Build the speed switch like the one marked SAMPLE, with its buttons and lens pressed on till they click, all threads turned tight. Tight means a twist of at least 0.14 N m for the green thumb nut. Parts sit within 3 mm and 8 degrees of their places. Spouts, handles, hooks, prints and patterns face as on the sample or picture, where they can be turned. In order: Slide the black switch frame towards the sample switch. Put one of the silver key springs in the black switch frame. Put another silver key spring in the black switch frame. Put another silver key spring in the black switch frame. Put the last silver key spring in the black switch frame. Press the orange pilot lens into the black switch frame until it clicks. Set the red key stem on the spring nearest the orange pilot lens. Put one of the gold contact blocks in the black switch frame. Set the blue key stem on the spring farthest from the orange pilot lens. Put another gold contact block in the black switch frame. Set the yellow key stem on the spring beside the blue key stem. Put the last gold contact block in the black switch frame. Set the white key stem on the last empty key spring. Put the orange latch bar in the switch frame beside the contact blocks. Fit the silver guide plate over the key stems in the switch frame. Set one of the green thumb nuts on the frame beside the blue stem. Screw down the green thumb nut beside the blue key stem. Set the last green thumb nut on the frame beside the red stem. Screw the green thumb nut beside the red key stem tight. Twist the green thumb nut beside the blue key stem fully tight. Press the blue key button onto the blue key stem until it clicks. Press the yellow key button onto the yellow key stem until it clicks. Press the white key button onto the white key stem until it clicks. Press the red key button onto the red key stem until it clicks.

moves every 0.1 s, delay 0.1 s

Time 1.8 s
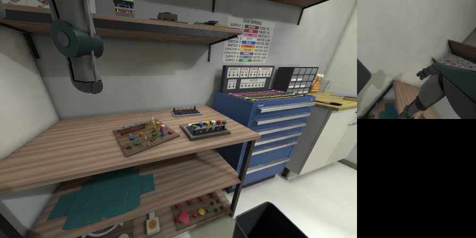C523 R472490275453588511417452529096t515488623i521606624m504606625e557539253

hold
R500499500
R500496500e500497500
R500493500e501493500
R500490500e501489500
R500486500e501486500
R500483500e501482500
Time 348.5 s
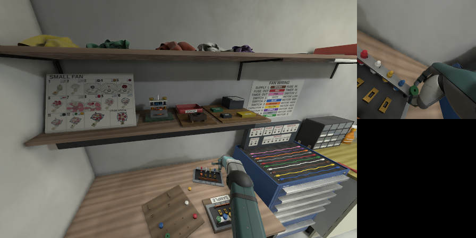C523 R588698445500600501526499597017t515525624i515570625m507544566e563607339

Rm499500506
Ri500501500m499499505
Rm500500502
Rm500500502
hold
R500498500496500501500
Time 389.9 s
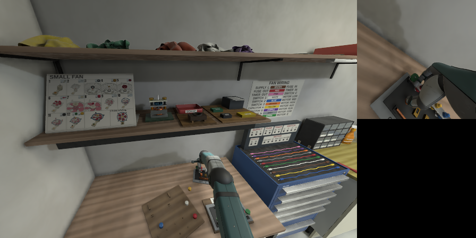C523 R543697444500599486503514599019t515523624i515569625m506544574e543605342

R486501509499498500500
R490501514500498500500i500502500
R498501517
R505501516501501500500i499504500
R511500511502502500500
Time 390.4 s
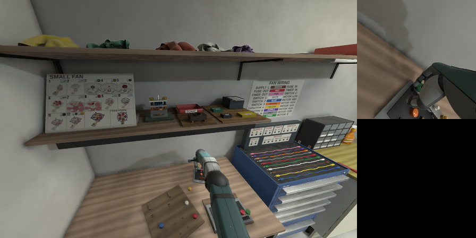C523 R537697449500599486500514599018t515523624i516569625m506544574e541614343

R514500506502502500500i499504500
R512500503i499501500
R508501501i499499500
Ri499497500
hold
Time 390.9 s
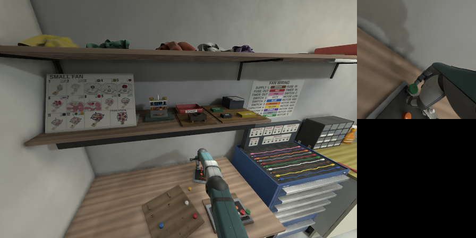C523 R541697452500599488502512599021t515523624i515574625m506544574e543622343

Ri500496500
hold
Ri500495500
hold
Ri500495499
hold
Ri501495499
R500500500501497498500i501494499
R499500500501493496500
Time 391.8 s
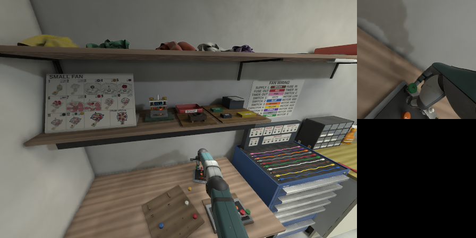C523 R542697452500599489501511599020t515523624i515572626m506544574e543621343

R498500499502489494500
R497501499503486492500
R497500500503485491500
R496501500503485491500i501494499
R496501499504486491500
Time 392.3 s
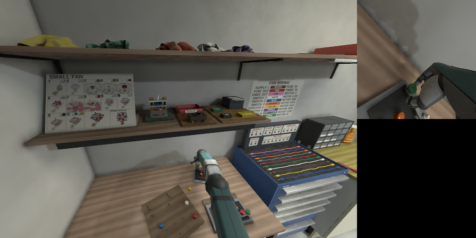C523 R542697453515599495480508598020t515523624i515571625m506544574e542618343

R497501499505487491500
R497501499505488492500i501496499
R497502499505488492500
R498502499506489492500i500498500
R498501499506490492500i500499500
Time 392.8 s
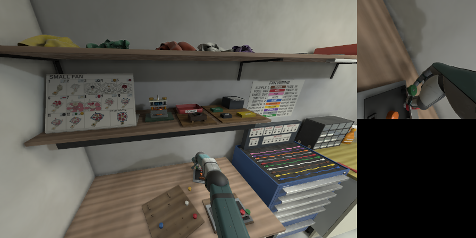C523 R541698453530595509459504591018t515523624i516568625m506544574e541611343

R498501499506491493500
R498502499506492493500i500501500
R499501500505494495500
R499501500504496497500i499502500
R500500500502498498500i499502500
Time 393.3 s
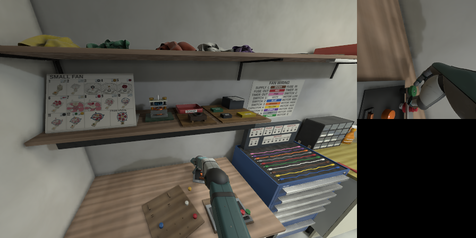C523 R540698454539589524447500585018t515523624i516569625m506544574e540606342

hold
hold
R500500500
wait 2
Rt500505500i500496500
hold
R500500499t500505500
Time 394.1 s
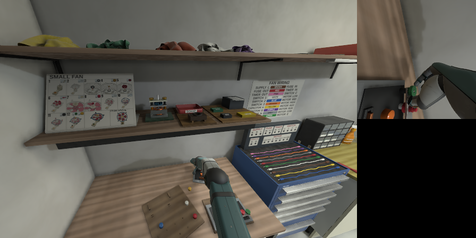C523 R540698454539588525446500584017t515525624i515569625m506544574e539606342

Rt500504500i500496500
Rt500499500i500496500
Rt500501500i501500500
Rt501509498i501493498m500500499
Rt502518495i502485495m500500497
Rt503522493i503480493
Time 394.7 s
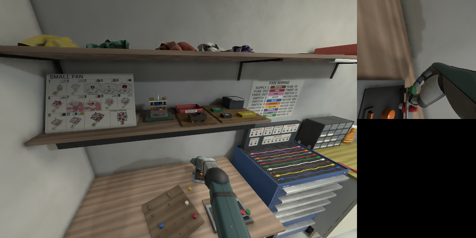C523 R540699454539588525446500584011t515529624i516566625m506544574e539606342

Rt502520493m500500497
R500500500499501501500t502521493i503480493m500500497
R500500501498504503500m500500497
R501500501497507506500m500500497
R501500502496509508500m500500497
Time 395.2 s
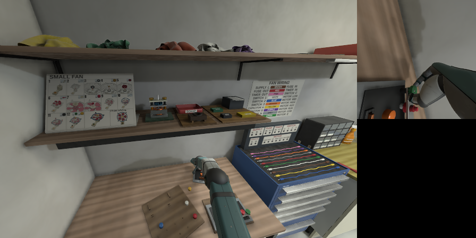C523 R540699454537590522449500586009t514530624i515564624m506544569e540606342

R501500502495511509500
R502500502495512510500m500500497
R502500501496513510500
R502500501497513510500i503481494m500500497
R502500501497514510500
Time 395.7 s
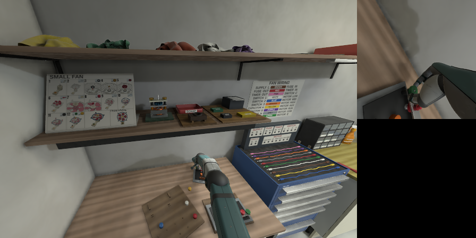C523 R541699454523597508469500595009t514530624i515564625m506544565e541611343

R502500501497514511500
R502501501498513509500
R502501500499510507500
R502501500500507505500
hold
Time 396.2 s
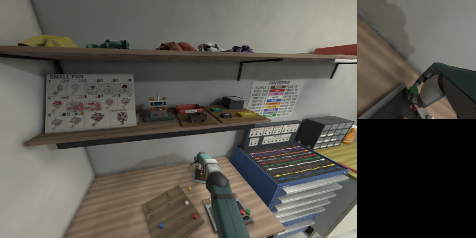C523 R541699454508600501491500600009t514530624i515564625m506544563e542613343

hold
R501501500499504503500
R502501500499508506500
R503501500500512508500
R503501500501514510500
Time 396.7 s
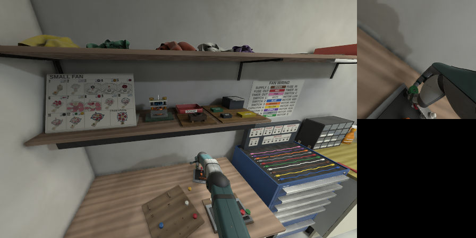C523 R541699454501600500500500600009t514530624i515564625m506544563e542614343

R503501499501515511500
R503501499501515511500
R503501499502515511500
R503501498503515511500
R503501498503512509500
